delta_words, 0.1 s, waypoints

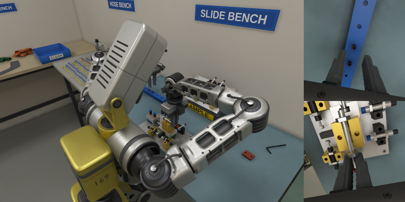R 65 547 632, -1 100 0, 77 1 63, 7. L -33 572 1052, -1 100 0, -77 -1 -64, 28. Base. Camera 659, -3 55 83, 100 6 0

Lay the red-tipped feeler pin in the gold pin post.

R down 2 close 7 L up 1 tipaway 0 B500500500
